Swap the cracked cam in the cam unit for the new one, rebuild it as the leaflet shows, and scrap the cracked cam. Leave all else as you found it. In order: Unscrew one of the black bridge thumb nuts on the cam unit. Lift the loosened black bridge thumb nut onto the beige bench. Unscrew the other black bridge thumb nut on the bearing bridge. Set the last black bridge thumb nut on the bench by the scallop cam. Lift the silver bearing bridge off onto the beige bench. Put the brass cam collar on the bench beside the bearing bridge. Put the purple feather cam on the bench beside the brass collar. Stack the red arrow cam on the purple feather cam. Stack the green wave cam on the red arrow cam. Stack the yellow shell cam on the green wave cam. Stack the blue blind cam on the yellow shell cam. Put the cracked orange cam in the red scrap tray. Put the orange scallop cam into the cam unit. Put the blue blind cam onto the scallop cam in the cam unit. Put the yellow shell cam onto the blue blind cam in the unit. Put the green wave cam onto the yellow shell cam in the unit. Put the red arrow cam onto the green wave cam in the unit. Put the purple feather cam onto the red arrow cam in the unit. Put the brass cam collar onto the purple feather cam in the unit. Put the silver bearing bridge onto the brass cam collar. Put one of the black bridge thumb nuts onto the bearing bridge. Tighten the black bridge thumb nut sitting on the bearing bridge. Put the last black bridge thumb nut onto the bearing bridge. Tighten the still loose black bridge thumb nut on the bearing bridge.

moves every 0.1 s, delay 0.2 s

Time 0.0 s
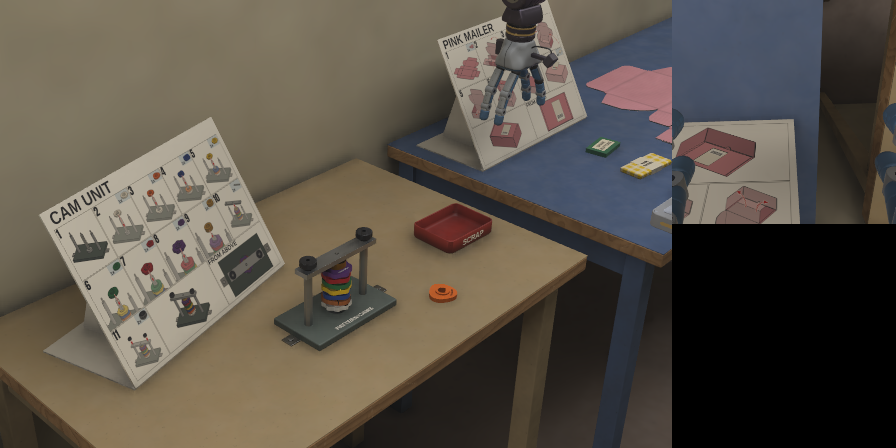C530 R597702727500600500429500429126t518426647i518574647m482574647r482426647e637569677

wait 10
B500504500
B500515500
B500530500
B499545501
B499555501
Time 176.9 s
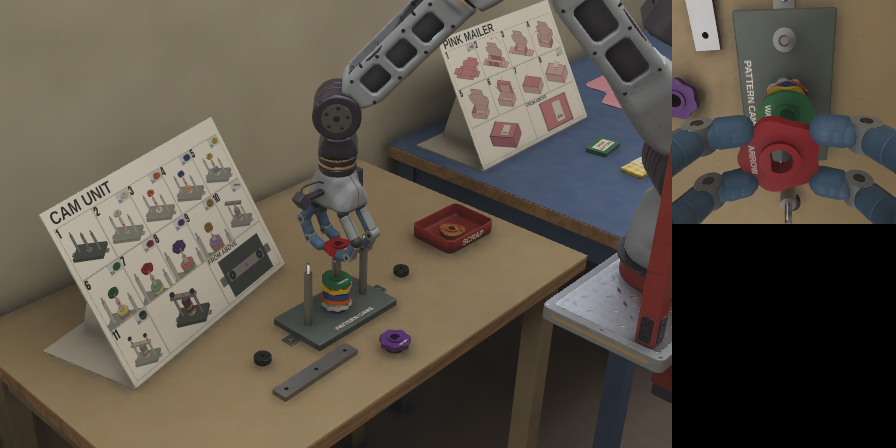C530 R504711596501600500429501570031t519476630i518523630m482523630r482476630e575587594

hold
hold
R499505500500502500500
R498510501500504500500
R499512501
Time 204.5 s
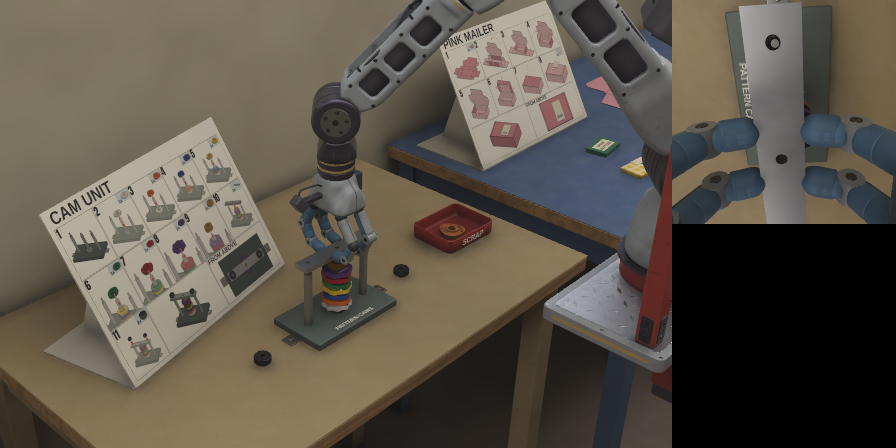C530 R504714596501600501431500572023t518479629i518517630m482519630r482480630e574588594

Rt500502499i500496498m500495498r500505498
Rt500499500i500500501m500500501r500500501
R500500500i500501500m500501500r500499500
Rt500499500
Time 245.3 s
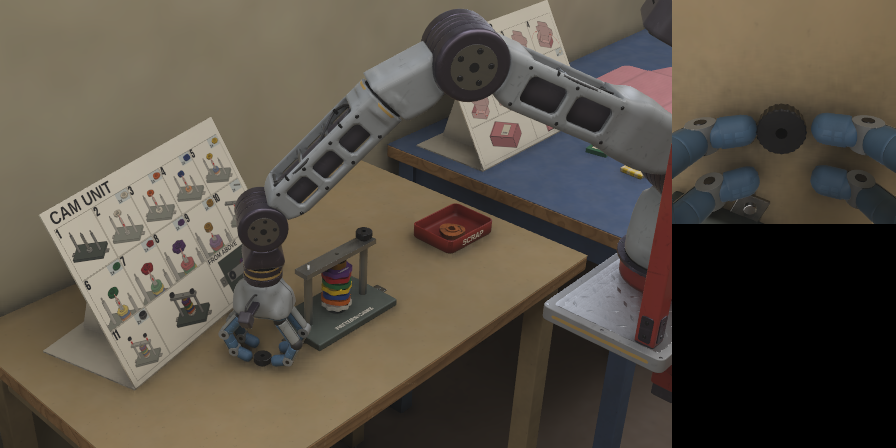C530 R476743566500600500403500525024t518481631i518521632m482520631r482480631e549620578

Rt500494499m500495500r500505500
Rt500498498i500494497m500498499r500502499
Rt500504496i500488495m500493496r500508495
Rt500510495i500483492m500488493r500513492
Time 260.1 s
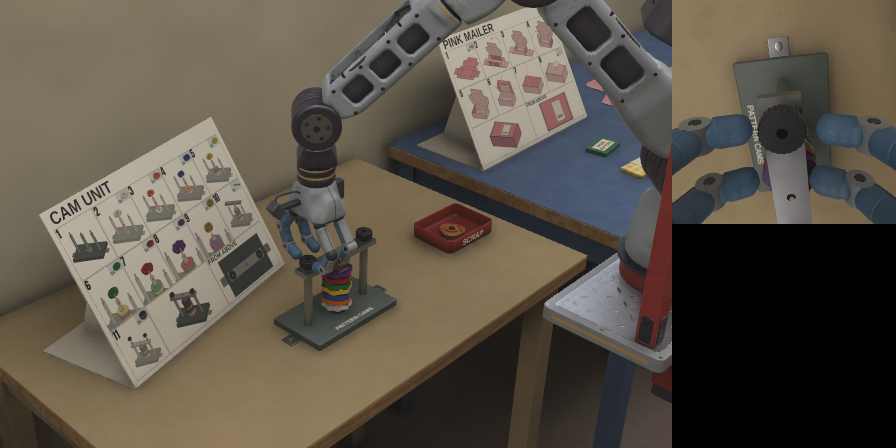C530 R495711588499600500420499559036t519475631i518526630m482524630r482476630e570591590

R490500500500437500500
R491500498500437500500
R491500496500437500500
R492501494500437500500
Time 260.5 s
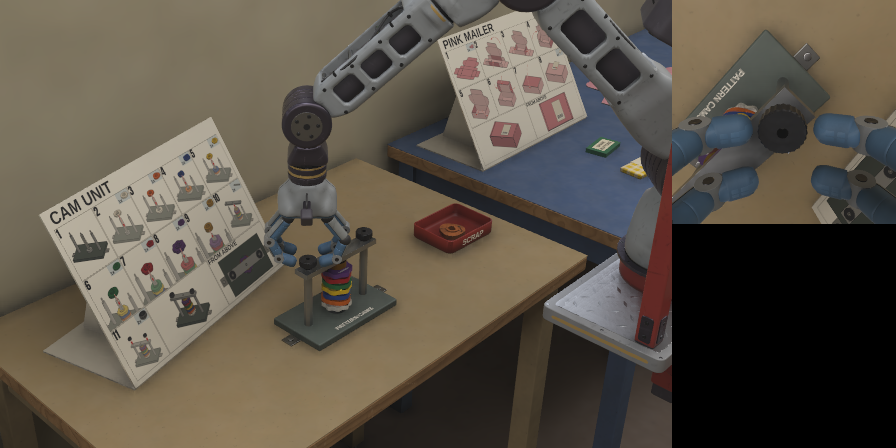C530 R491711588499600500407499464035t519475631i518525630m482525630r482475631e568593591

R493500492500437500500
R496500491500437500500
R498500491500437500500
R500500491500437500500
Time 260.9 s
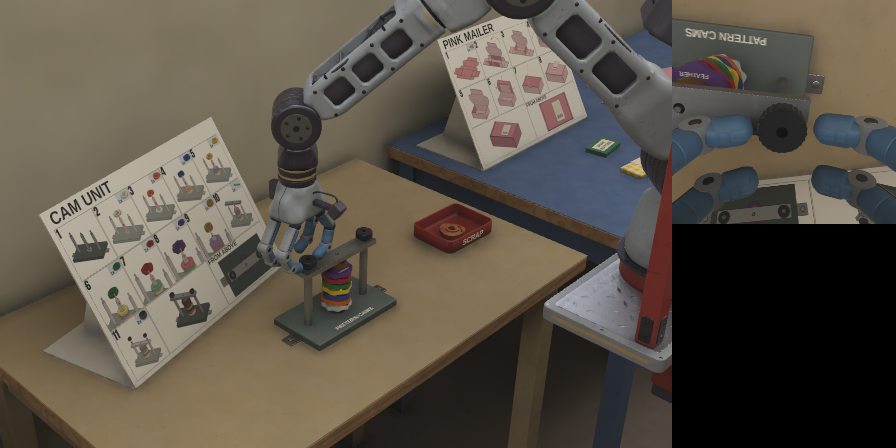C530 R488711585500600500471500404035t519475631i518525630m482525630r482475631e566595589

R502500491500437500500
R504500491500437500500
R506500492500437500500t499502500i500499500m500498500r500502500
R507499494500438500500t499505500i500495500m500495500r500505500
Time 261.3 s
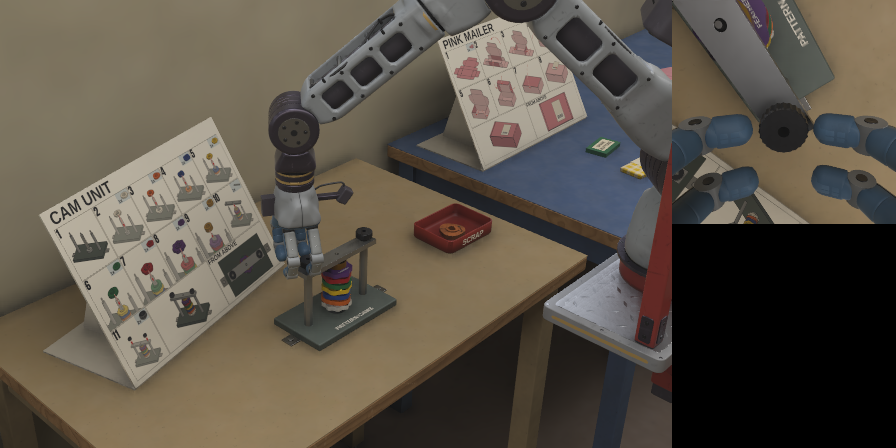C530 R488711582500600500547500412035t519475631i518525630m482525630r482475631e566595587

R508500496500442500500t500509500i500492500m500492500r500509500
R506500498500462500500t500510500i500489500m500490500r500511500
R502500499500484500500t500506500i500496500m500495500r500505500
Rt500496500i500501500m500495500r500505500
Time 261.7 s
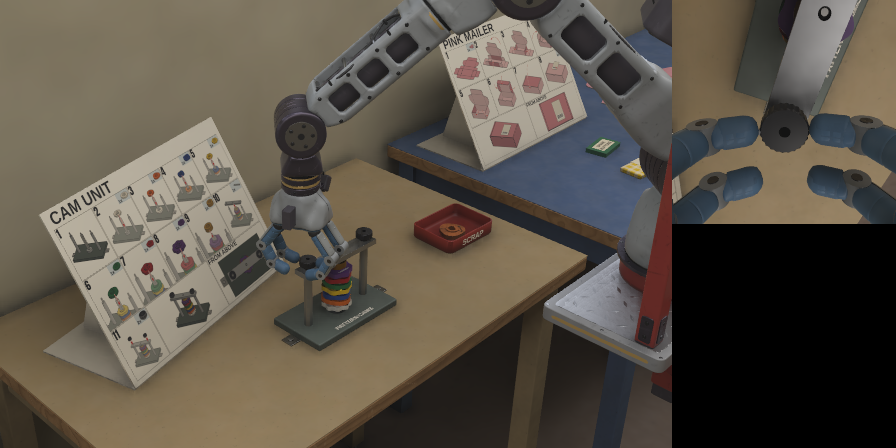C530 R491711580500600501597500476024t518481631i518521631m482520631r482481631e568593586

Rt500499498i500495498m500498499r500502499
R500501500500505500500t500503496i500488494m500492495r500508495
R496501502500525500500t500509495i500483492m500488493r500512492
R493500503500548500500t500509495i500483491m500488493r500512493
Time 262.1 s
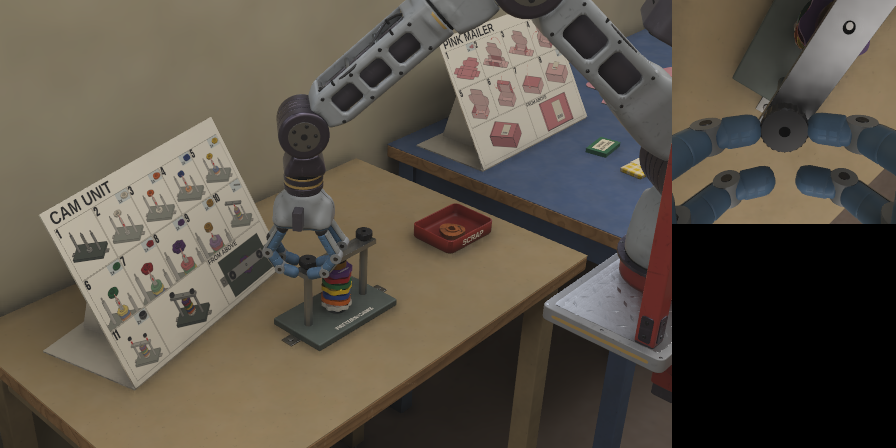C530 R492711580500600501598500482025t518480631i518520631m482514630r482487630e568593586

R491500505500560500500t500511495i500482491m500491496r500510496
R492499507500563500500
R494500509500563500500r500507497
R496500509500563500500
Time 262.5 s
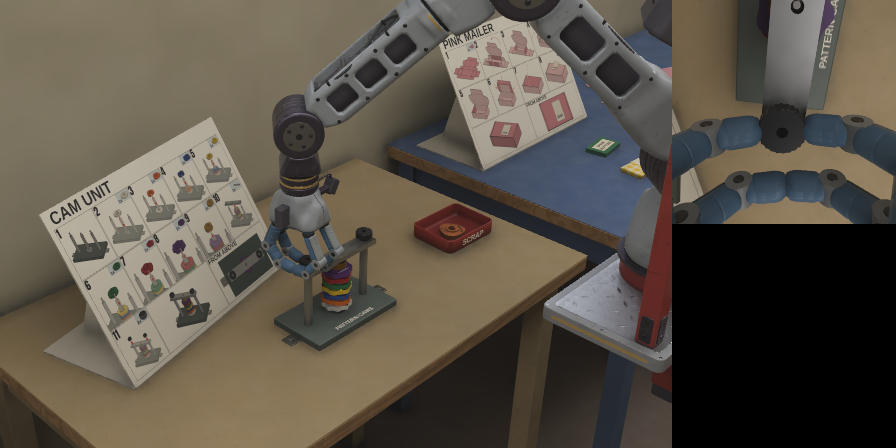C530 R489711581501600500566500425021t518481630i518518630m482507626r482495626e566595587

R499500510500563500500
R501500510500563500500
R503500509500563500500
R505500508500563500500
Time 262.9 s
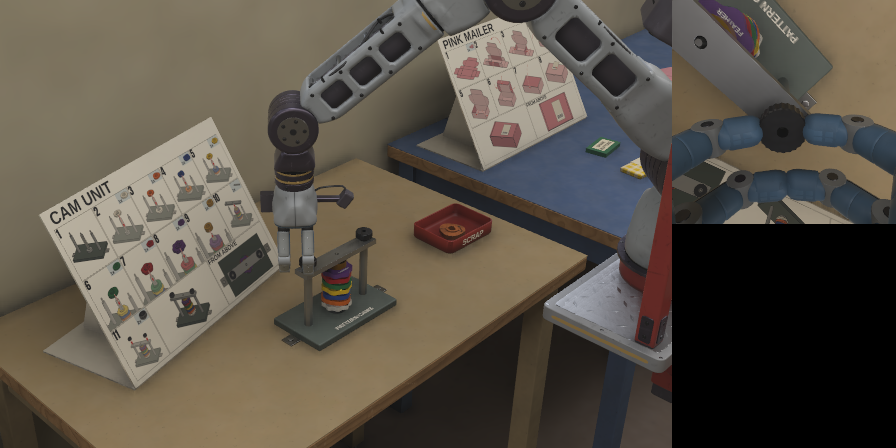C530 R488711585500600499482499402021t518481630i518518631m482507627r482495626e566595589

R507500507500563500500
R508500505500563500500
R509500503500563499500
R510500501500563499500
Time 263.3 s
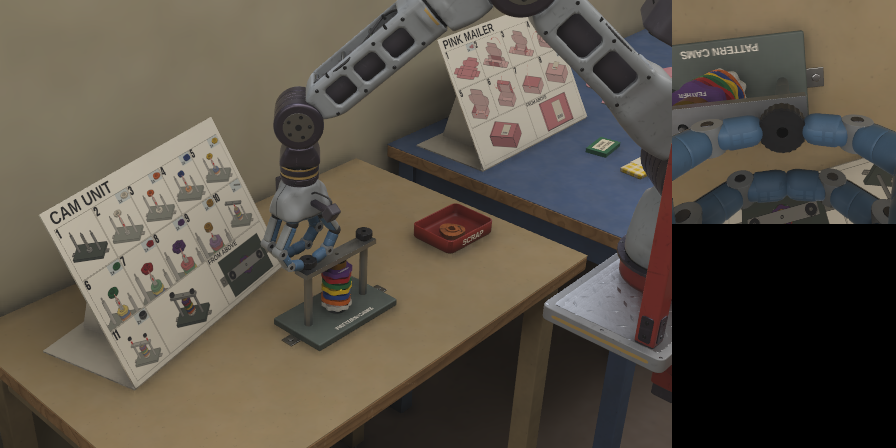C530 R490711588499600499412499453021t518481630i518518631m482507627r482495626e568593591

R510500498500563500500
R509500496501563500500
R508500494500563499500
R507500493500563500500
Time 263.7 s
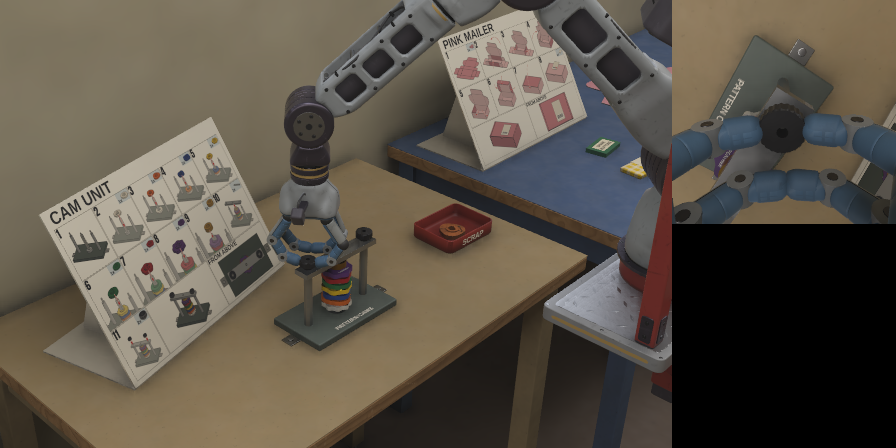C530 R495711588499600500413499549021t518481630i518518631m482507627r482495626e570591590

R505500491500563500500
R503500490500563500500
R501500490500563500500
R498500490500563500500
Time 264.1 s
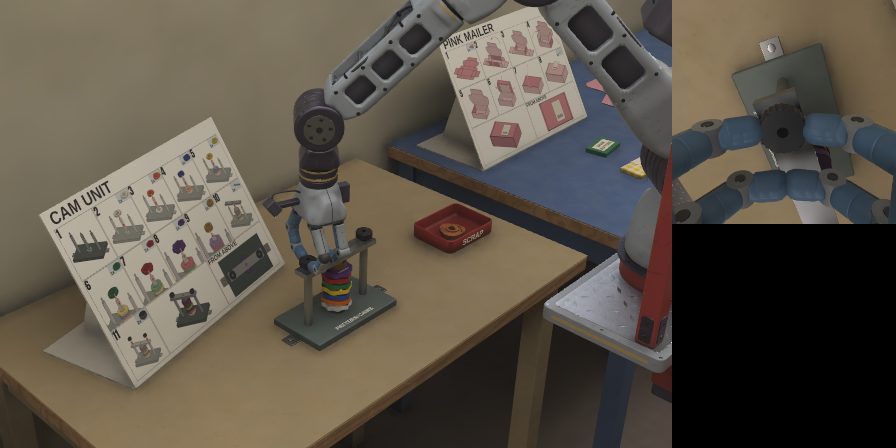C530 R497711585499600500484500599021t518481630i518518631m482507627r482495626e571590589

R496500490500563499500
R494500491500563499500t500508496i500486494m500494497r500505497
R492500493500563500500t500503499i500495498m500498499r500502499
R492500495500555500500t500499500i500499500m500501500r500499500
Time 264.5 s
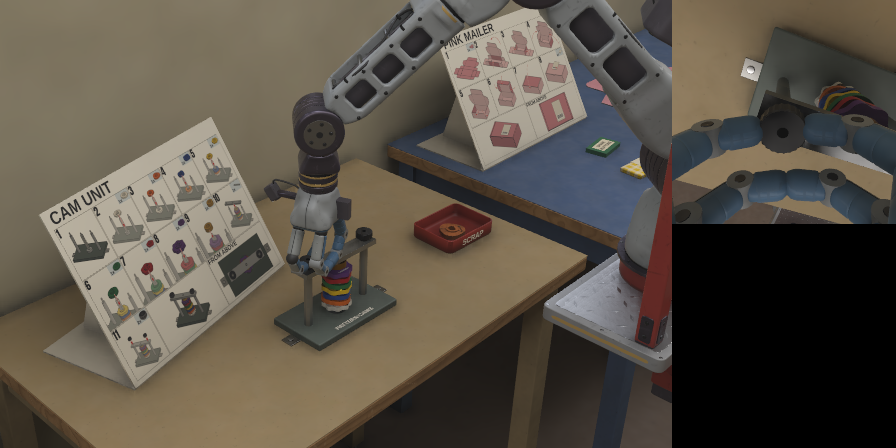C530 R496711582500600501559499581021t518481630i518519631m482507627r482495626e570591587

R498500499500513500500i500500499
R504501503500467500500t500499500i500500499m500501500r500499500
R507500506500442500500t500499500m500501500r500499500
R506500508500438500500t500497500i500502500m500503500r500497500
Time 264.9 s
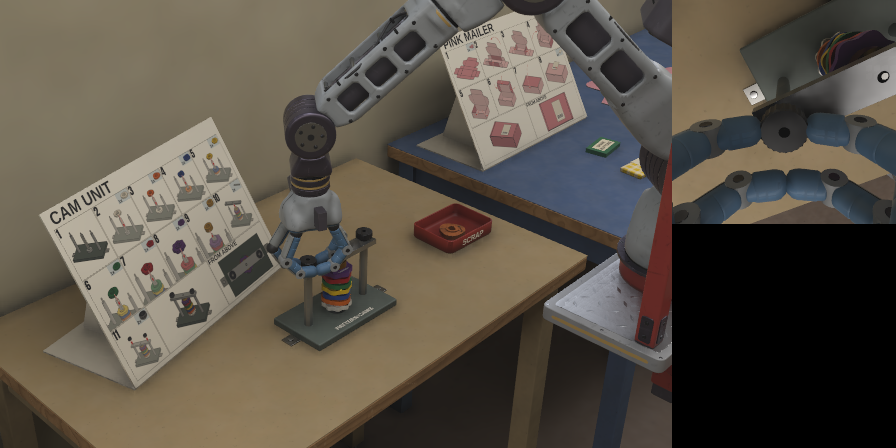C530 R495711580500600500582500557025t518480631i518521631m482508627r482494627e570592586

R504500509500437500500t500493499i500505499m500509501r500491501
R502501509500437500500t500493500i500509499m500514502r500484502
R500500509500437500500t500497500i500506500m500513503r500485503
R498499509499437500500t500501500i500502500
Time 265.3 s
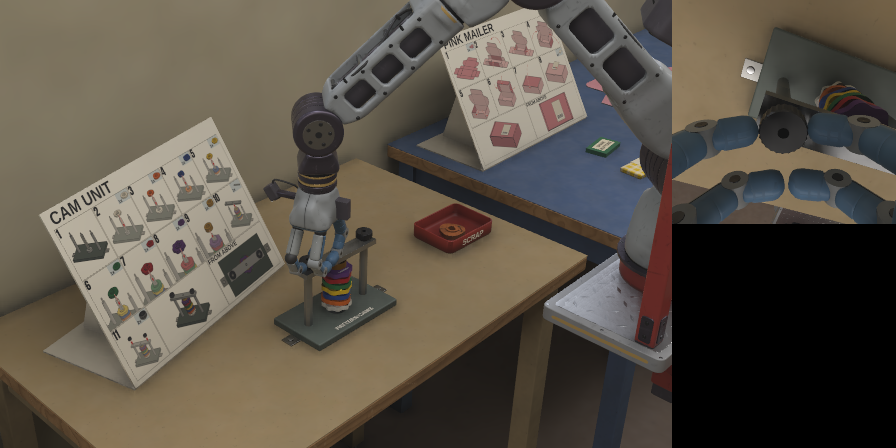C530 R497711583500600501518499598033t518475630i518524631m482514628r482489627e571590588

R496500509499437500500t500502500i500498500
R494500508500437500500i500497500r500498501
R493500506500437500500
R492500504500437500500m500501500
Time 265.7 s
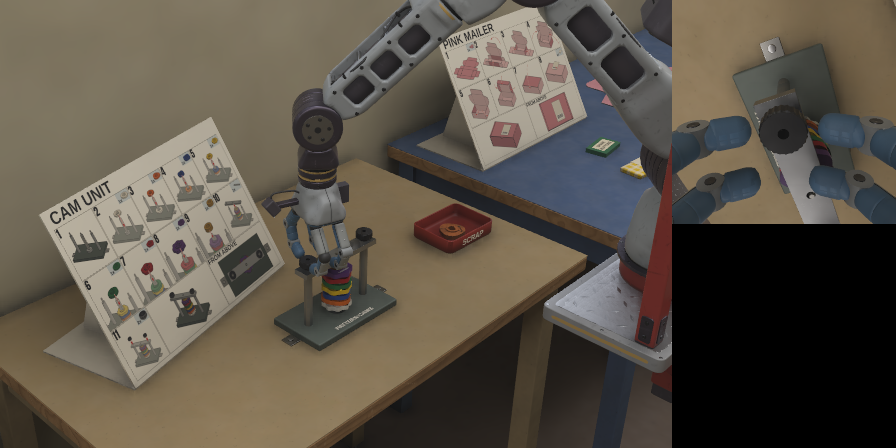C530 R495711587499600500427500568036t518474630i518527630m482524630r482476630e570591590

R491501502500437500500
R490500500500437500500r500499500
R490500498500437500500
R491500496499437500500
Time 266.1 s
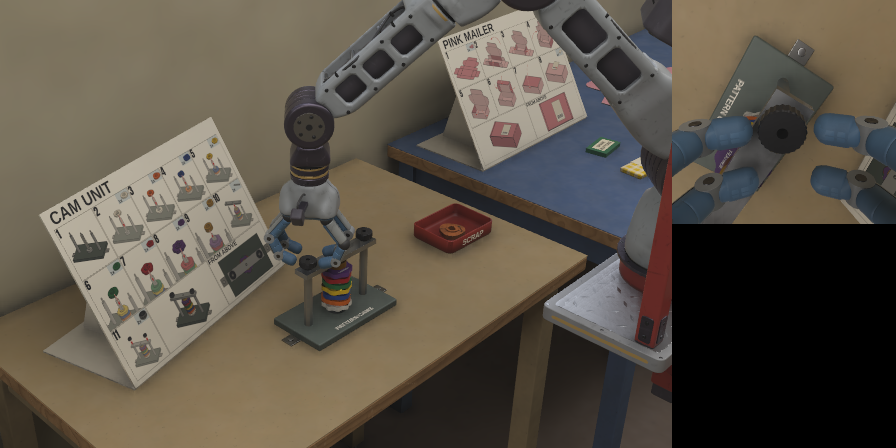C530 R492711589500600500400500496035t518475630i518525630m482525630r482476630e568593591

R493501494500437500500
R494500493500437500500
R496499491500437500500
R497500491499437500500
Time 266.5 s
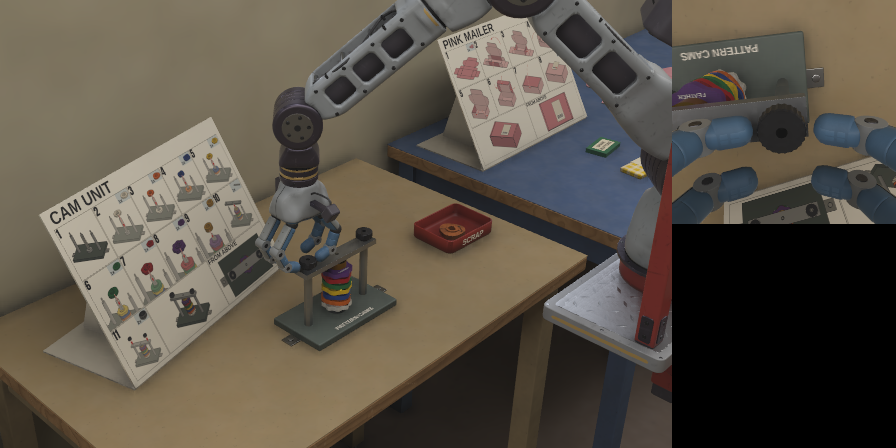C530 R489711586500600500450500413035t518475630i518525630m482525630r482475630e566595590

R500500491500437500500
R502501491500437500500
R504500491500437500500
R506500492499438500500t500502500i500498500m500499500r500502500
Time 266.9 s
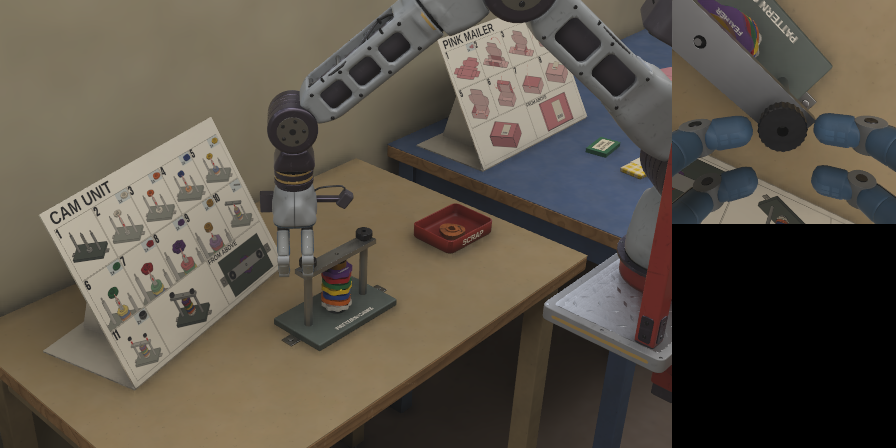C530 R488711583501600500526500403035t518475630i518525630m482525630r482475630e566595588

R508499494499438500500t500505500i500495500m500495500r500505500
R508500496500441500500t500509500i500492500m500492500r500508500
R505500498500462501500t500510500i500490500m500489500r500510500
R502500499500485500500t500503500i500498500m500495500r500505500
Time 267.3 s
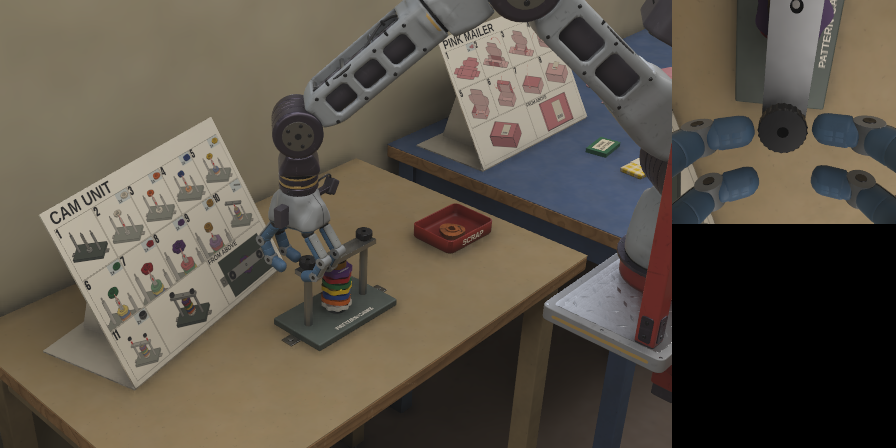C530 R491711580501600500591499459029t518478630i518522630m482523630r482478630e567594586

Rt500495499i500501499m500495500r500505500
R500501500500500500500t500499498i500495497m500498499r500502499
Rt500504497i500489495m500492496r500508496
Rt500510496i500483493m500488493r500512493
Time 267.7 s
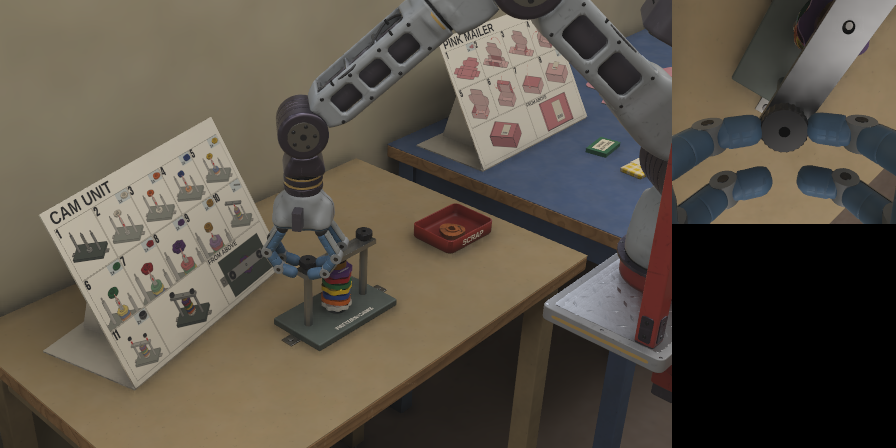C530 R492711580501600500598499482027t518479631i518521631m482515630r482485630e568594586

R499500500500504500500t500509496i500483492m500489493r500511493
R496500501500525500500m500493496
R493500503500548500500r500505498
R492500505500560500500
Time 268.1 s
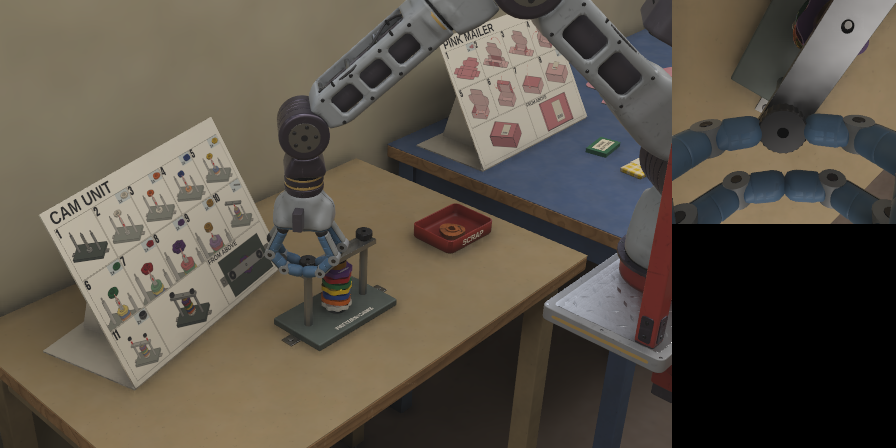C530 R491711580500600500595500469022t518481630i518519630m482506625r482493626e568594586

R492500507500562500500
R494500509500563500500
R496500509500563500500
R499500510500563500500
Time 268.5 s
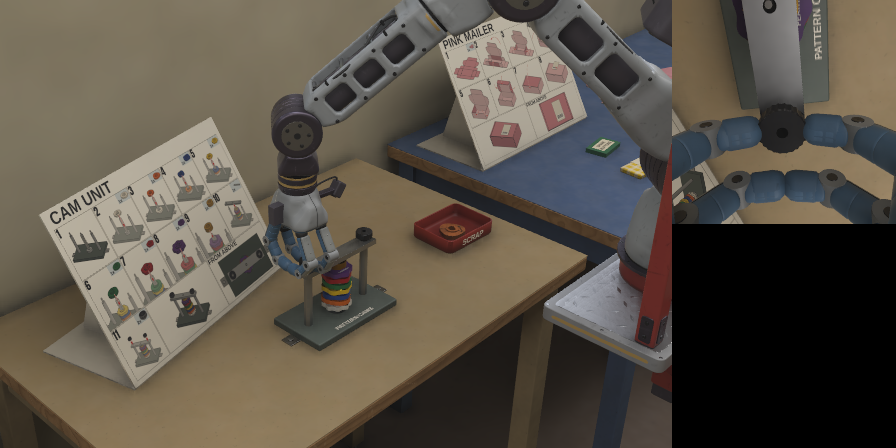C530 R489712582500600500547500412022t518481630i518519630m482507626r482494626e566595588

R501500510500563500500
R503500509500563500500
R505500508500563499500
R507500507500563499500
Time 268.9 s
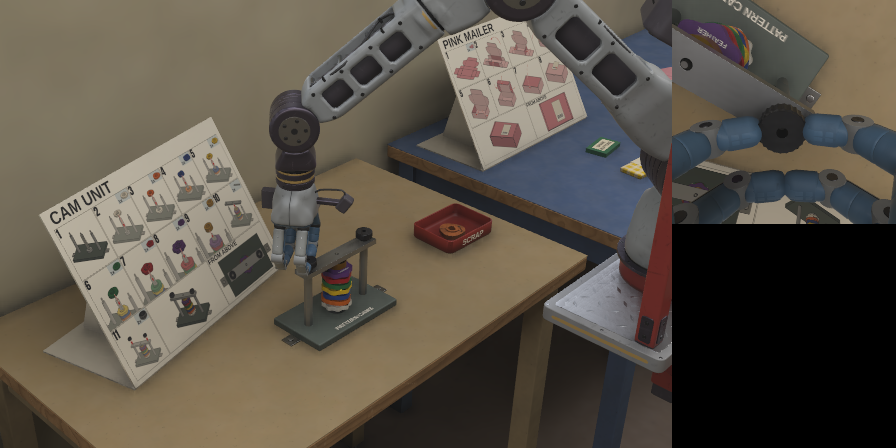C530 R488712586500600499450499413022t518480630i518518630m482507626r482494626e566595590

R509500505500563500500
R510500503500563500500
R510500501500563500500
R510500499500562500500
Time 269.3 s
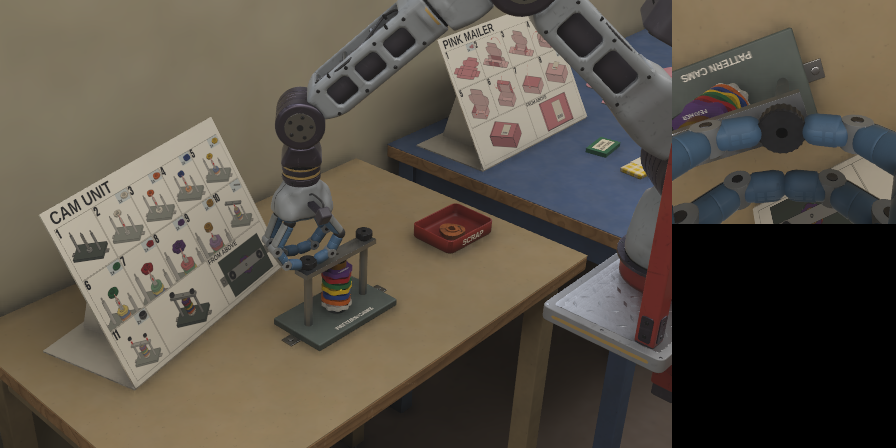C530 R491712589499600499404499474022t518480630i518518630m482507626r482494626e568593591

R509500496500562500500
R508500494500563499500
R507500493500563499500
R505500491500563500500
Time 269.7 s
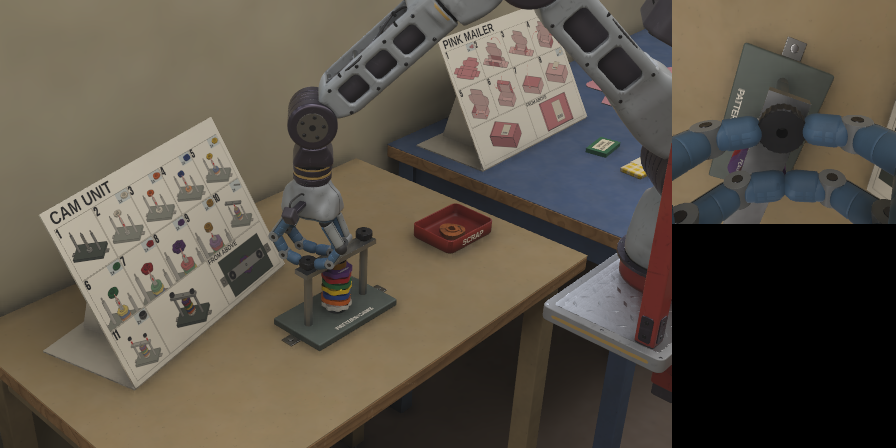C530 R495712588499600500419499559022t518480630i518518630m482507626r482494626e570591590

R503500490501563500500
R501500490500563500500
R499500490500563500500
R496500490500563500500
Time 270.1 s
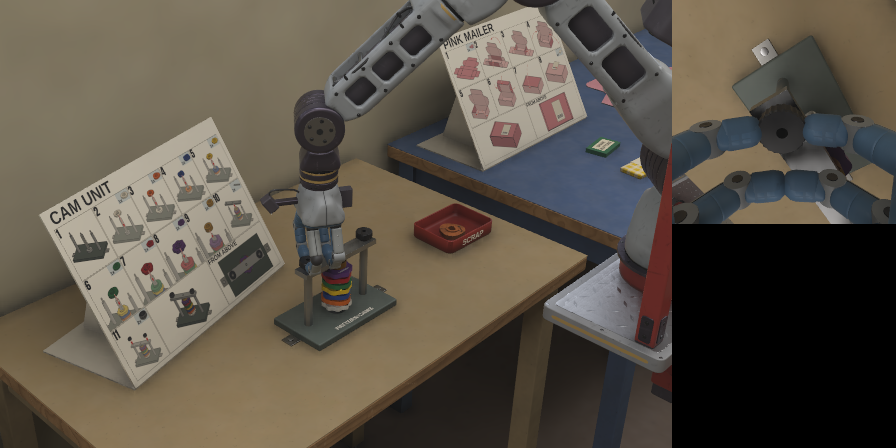C530 R497712585500600501495499600022t518481630i518518630m482507626r482494626e571590588

R494500491500563500500t500507496i500488494m500496498r500504498
R492500493500563500500t500502499i500495498m500499499r500501499
R492500495500555500500t500499500i500499500m500501500r500499500
R497500499500513500500i500501500
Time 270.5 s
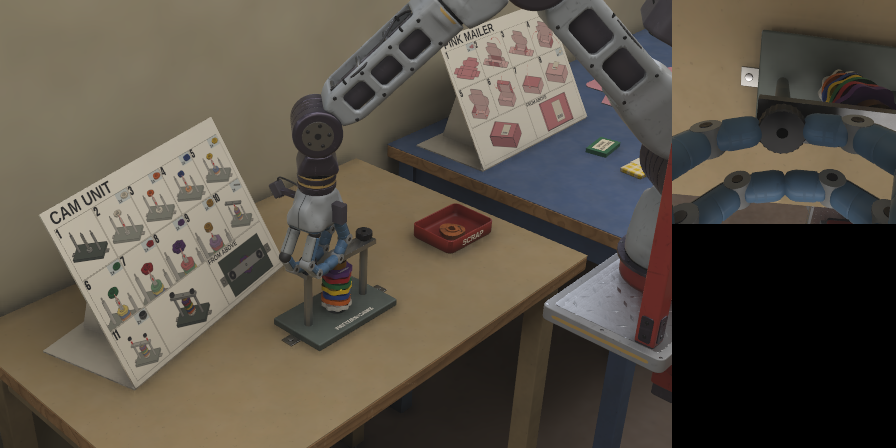C530 R496712581500600500575500566022t518481630i518519630m482507626r482494626e570591587

R504500502500468500500t500499500m500501500r500499500
R507500506500442500500t500498500m500501500r500499500
R506500508500437500500t500496500i500501499m500503500r500497500
R504500509500437500500t500494500i500506499m500510502r500490502
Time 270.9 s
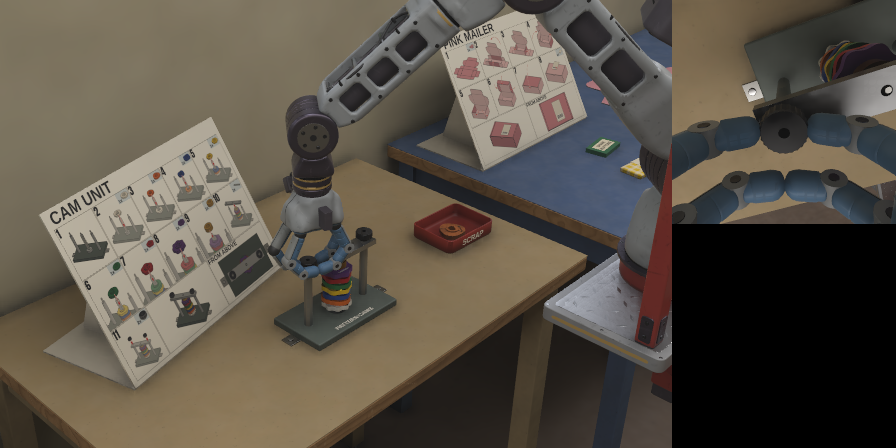C530 R495712581500600500576500565026t518479630i518521631m482508626r482492626e570591587

R502500509500437500500i500508499m500514503r500485503
R500500510500437500500t500499500i500506500m500513503r500487503
R498500509500437500500t500501501i500501501m500509503
R496500509500437500500i500498501r500496502
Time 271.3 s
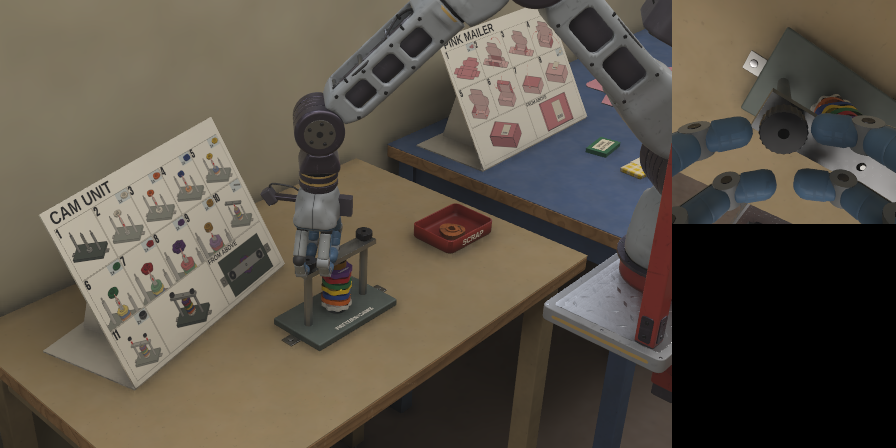C530 R497712585499600500485499599038t518473630i518528630m482520629r482480629e571590589

R494500508500437500500i500497500
R493500506500437500500r500498501
R492500504500437500500
R491500502500437500500
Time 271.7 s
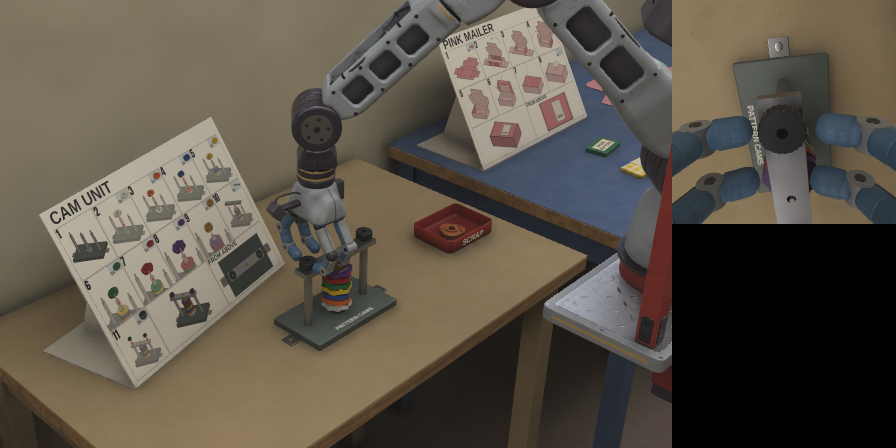C530 R495712588499600500420499559035t518475631i518526631m482524630r482476631e570591590

R490500500500437500500
R491500498500437500500
R491500496500437500500
R492501494500437500500
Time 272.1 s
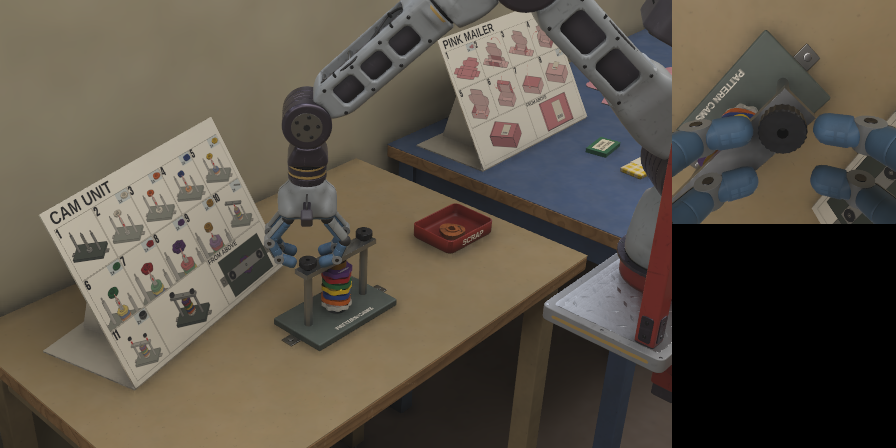C530 R491712588499600500403499474034t518475631i518525630m482524631r482475631e568593591

R493501492500437500500
R496500491500437500500
R498499491500437500500
R500500491500437500500
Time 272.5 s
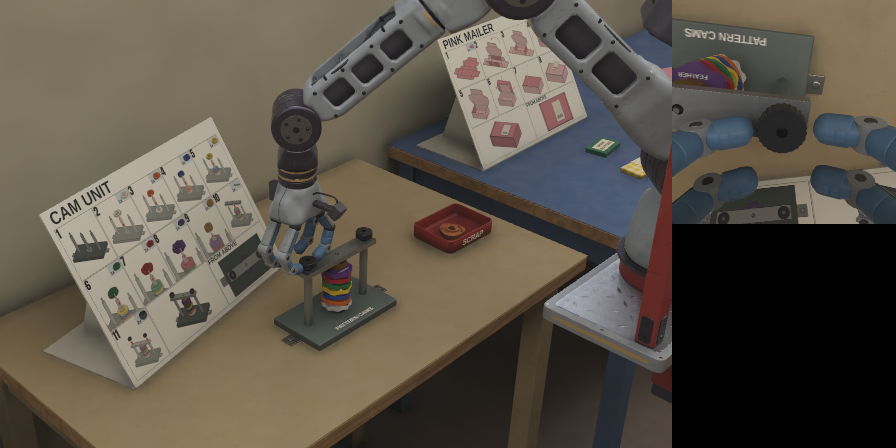C530 R488712586500600500460500408034t518475631i518525630m482524631r482475631e566595589

R502500491500437500500
R504500491500437500500
R506500492500438500500t500502500i500498500m500498500r500502500
R507500494500438500500t500506500i500495500m500495500r500505500
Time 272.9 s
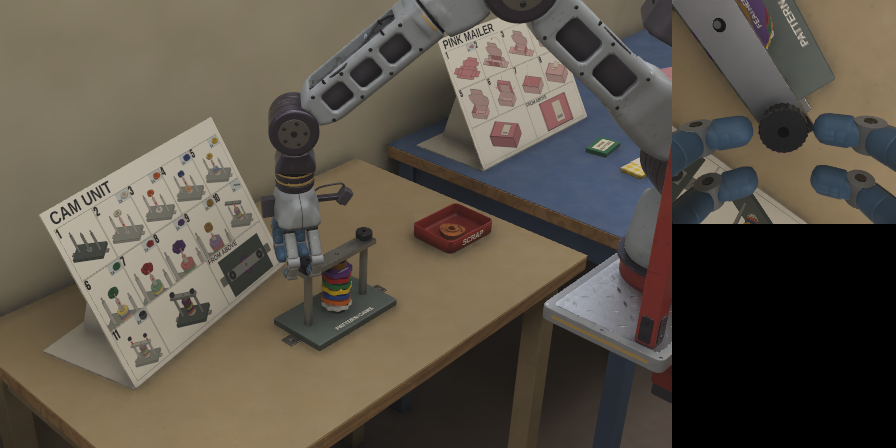C530 R489712582500600500557500418034t518475631i518525630m482524631r482475631e566595587

R508500496500441500500t500509500i500492500m500492500r500509500
R506500498500462500500t500510500i500490500m500489500r500511500
R502500499500485500500t500499499i500498499m500498499r500502499
Rt500502496i500492495m500495496r500505496
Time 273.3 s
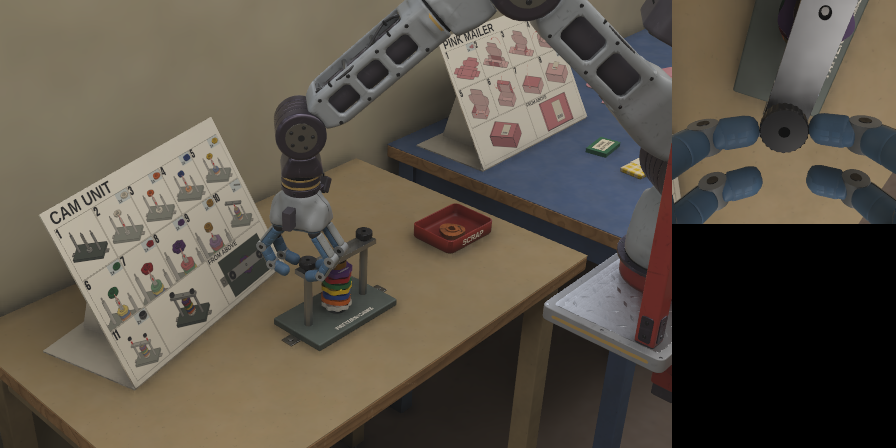C530 R491712580500600501598500479023t518481632i518520631m482517631r482483631e568594586

Rt500506494i500487491m500492493r500508493
Rt501508495i500486492m500490494r500510494
Rt501510496i500483493m500490496r500510496
R498499501500511500500t500511495i500481491m500492497r500508497
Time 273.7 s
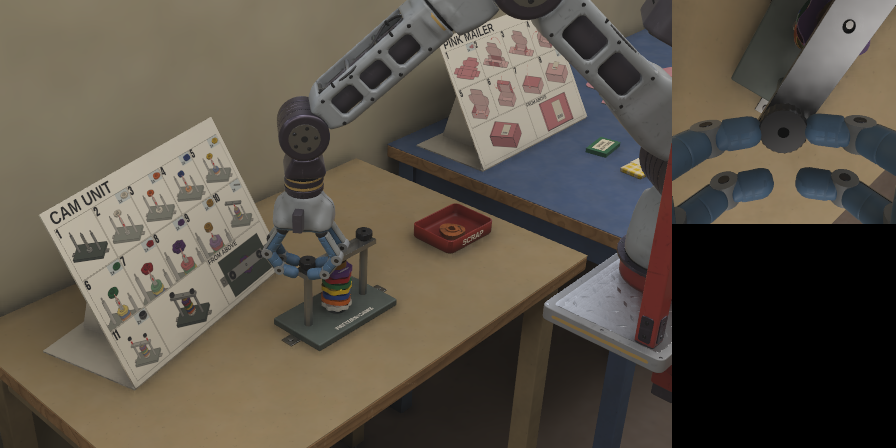C530 R492712580500600501598500481022t518481629i518519629m482509625r482491625e568594586

R495499502500530500500t500512495
R493500503500545500500i500481490
R493500504500550500500m500494497r500506497
R494500506500551500500
